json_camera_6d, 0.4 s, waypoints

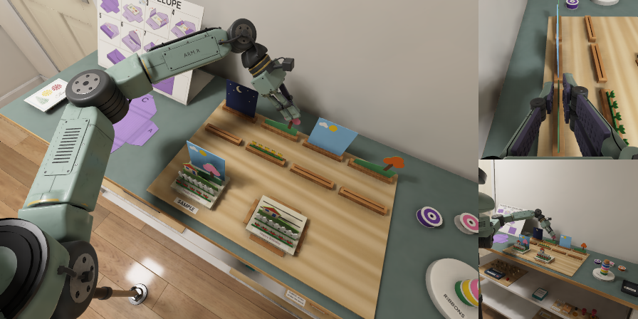R 156 -140 654, 63 68 39, -48 73 -49, 13. Base. Camera 583, 6 -53 -84
{"arm": {"position": [0.156, -0.140, 0.654], "rotation": [0.613, -0.122, -0.781, -0.480, 0.727, -0.490], "gripper": 0.013}, "base": [0.000, 0.000, 0.000]}

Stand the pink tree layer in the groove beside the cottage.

{"arm": {"position": [0.160, -0.128, 0.667], "rotation": [0.613, -0.121, -0.781, -0.480, 0.728, -0.490], "gripper": 0.012}, "base": [0.000, 0.000, 0.000]}
